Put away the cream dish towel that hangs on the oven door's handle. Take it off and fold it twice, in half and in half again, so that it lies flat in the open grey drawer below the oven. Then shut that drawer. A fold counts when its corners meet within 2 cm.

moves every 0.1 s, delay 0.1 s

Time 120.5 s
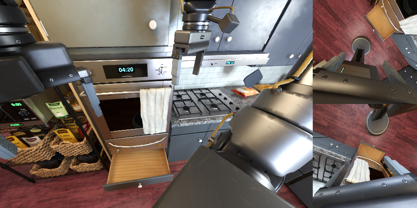C536 R523530335500600500429500430110e582471309 L457532283500600500571500570110e430464219

hold
R500501500 L500501500
R500503500e500503500 L500503500e500503500
R500507500e500507500 L500507500e500507500
R500511500e500511499 L500511500e501511499
R500514500e500515499 L500514500e501515499
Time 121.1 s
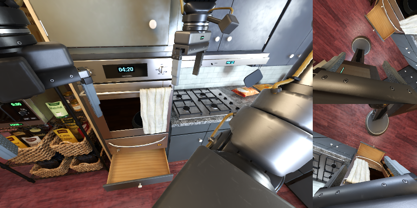C536 R523530335500600500429500430110e582471309 L457532283500600500571500570110e430464219

R500517500e499518499 L500517499e500518500
R500520499e500521500 L500521499e500521500
R500524499e501523501 L500524500e498523501
R500528500e502526504 L499528500e497525502
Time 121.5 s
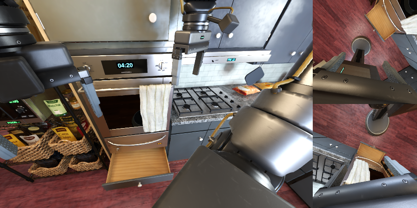C536 R523530335500600500429500430110e582471309 L457532283500600500571500570110e430464219

R500528500e502526504 L500528500e497525502
R499526500e501525502 L500526500e498524501
R499524500e500523500 L500523500e500523500
R500522500e500523499 L500522499e500523500
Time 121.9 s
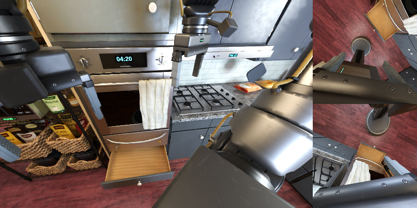C536 R523532335500600500429500430110e583472310 L457534283500600500571500570110e429464219

R500523499e501524501 L500524499e500523500
R500523499e500524500 L500523500e500523500
R500523500e500523500 L500523500e500523500
R500522500e499522499 L500521500e501523500
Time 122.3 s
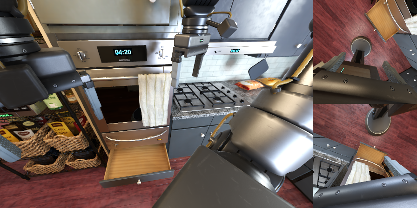C536 R523532335500600500429500430110e583472311 L457534283500600500571500570110e429464220

R500523500e500523500 L500524500e500523500
R500522499e500523500 L500523500e500523500
R500522500e500523499 L500522499e500523500
R500524500e500524500 L500523500e500524500
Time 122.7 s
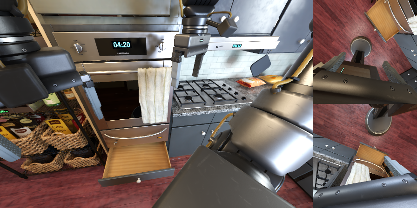C536 R523532335500600500429500430110e583472310 L457534283500600500571500570110e429464220

R500524500e500524500 L500523500e500524499
R500523500e500524500 L499524500e501524499
R500523500e500524500 L500524500e500524500
R500524499e500524500 L500524499e500524500
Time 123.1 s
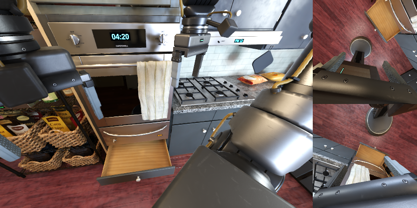C536 R523531335500600500429500430110e582472310 L457534283500600500571500570110e429464219

R500523499e500523499 L500523500e500523500
R500523500e500523499 L500522500e500523499
R500524500e500523500 L500524500e499523500
R500524500e500524501 L500524499e499524500
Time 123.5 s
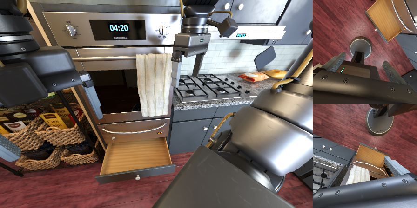C536 R523531335500600500429500430110e582473310 L457534283500600500571500570110e429465220

R500523500e500523500 L500523500e500524500
R500523500e500524500 L500523500e500524500
R500523500e500523499 L500523500e501523500
R500524499e500524501 L500524499e500524500
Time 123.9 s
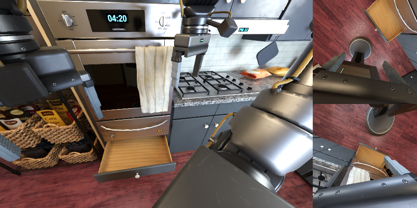C536 R523532335500600500429500430110e583472310 L457534283500600500571500570110e429464220

R500524499e500524500 L500524500e500524500
R500524500e500524501 L500525500e499524500
R500522500e499522499 L500522500e500523500
R499521500e499522499 L500521500e501522499
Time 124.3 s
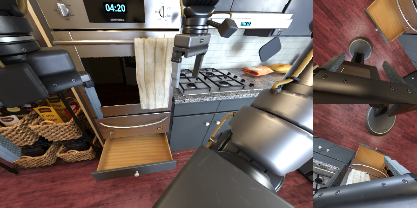C536 R523532335500600500429500430110e583472311 L457534283500600500571500570110e429464220

R500523499e500523500 L500523500e500523500
R500523500e500523500 L500523500e500523500
R500523500e500523500 L500523500e499523500
R500522500e500523500 L500522500e500523499
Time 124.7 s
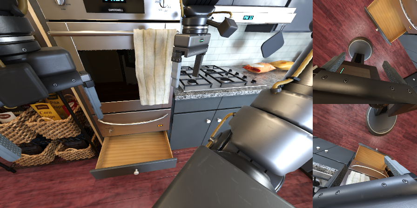C536 R523532335500600500429500430110e583472310 L457534283500600500571500570110e429464220

R500523500e500523500 L499523499e500523499
R500523500e500523500 L499523499e500523500
R500523500e500523500 L500523500e500524500
R500521500e499522499 L500522500e501523500
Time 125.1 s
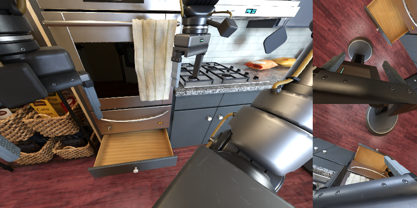C536 R523532335500600500429500430110e583472310 L457534283500600500571500570110e429464220

R500519500e498521497 L500520500e503522498
R500517499e497519495 L500517499e504521497
R500513499e498515496 L500512500e503516498
R500509500e499510499 L500508500e501510500
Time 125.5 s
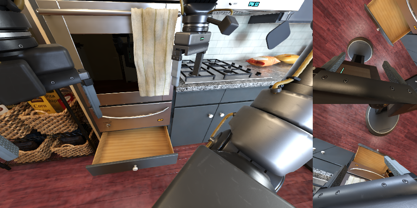C536 R523530335500600500429500430110e582471309 L457533283500600500571500570110e430464219

R500505500e500505501 L500505500e500505500
hold
hold
hold
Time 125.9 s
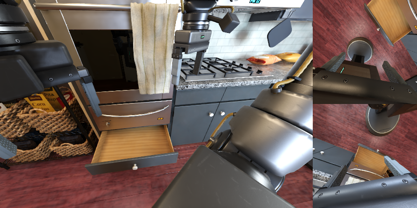C536 R523530335500600500429500430110e582471309 L457532283500600500571500570110e431464219

R502506502501498500460e504501498
R505512505501496500460e509504498
R511523509502493501460e517511505
R515532513503491501500e523519515
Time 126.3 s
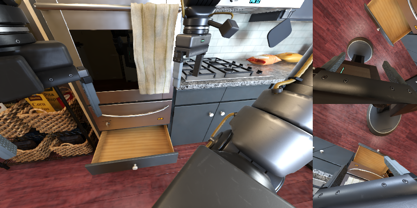C536 R524532336500600501431501427102e583471309 L457532283500600500571500570110e431464219

R520542517504488502460
R522548519505486502460
R524551520506484501460e530531518
R524551520506484501460e527530514
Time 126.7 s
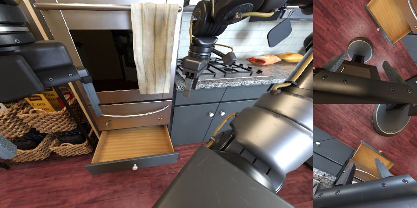C536 R531549343497600506444503417050e593481316 L457532283500600500571500570110e430464219

R523550520506484501460e525526507
R523550520505485502471e523525505
R524551521506485501500e524530507
R525551521506484501500e522528504
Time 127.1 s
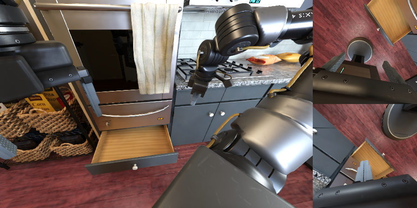C536 R540568351493599512462508408000e603492320 L457532283500600500571500570110e430464219

R524551520506484501500e520527502
R525551520506485501500e522532503
R523550520506485502500e524542506
R521550520506485502500
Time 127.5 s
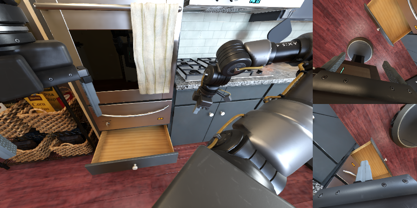C536 R549588359488598517482515403000e612503322 L457532283500600500571500570110e431464219

R512549518505487502500
R501548514505489502500
R485546509505491503500
R474544505506493503500
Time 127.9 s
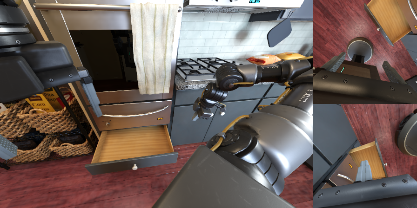C536 R552607365481596521498521402000e618519326 L457532283500600500571500570110e430464219

R464543502505494504500
R460543501505495505500
R457543500504495505500
R456543499504496505500
